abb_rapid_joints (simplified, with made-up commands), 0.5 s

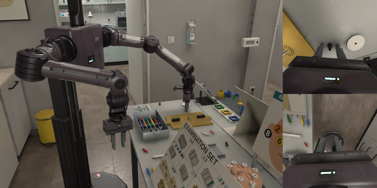R joints 101 65 -117 109 -75 -1 -5, 419 -325 157, -4 -2 -100, -68 -74 4, 30. L joints 79 33 -125 44 -53 21 -66, 577 395 16, -1 0 -100, -5 100 0, 40. Torso joints 860. Base. Camera 806 -1031 709, -34 86 -38, 93 36 -3
T_ROB_R: MoveAbsJ [100.9,65.1,-116.8,108.7,-74.7,-0.7,-5.0], v10, fine, tool0;
T_ROB_R: g_MoveTo 29.9;
T_ROB_L: MoveAbsJ [79.2,33.2,-125.0,44.0,-53.1,20.8,-66.2], v10, fine, tool0;
T_ROB_L: g_MoveTo 39.9;
Set_torso [859.9];
Set_base [0.0,0.0,0.0];

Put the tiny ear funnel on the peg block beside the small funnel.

T_ROB_L: MoveAbsJ [79.2,33.2,-125.0,44.1,-53.1,20.8,-66.2], v10, fine, tool0;
T_ROB_L: g_MoveTo 0.0;
Set_base [0.1,0.2,0.0];
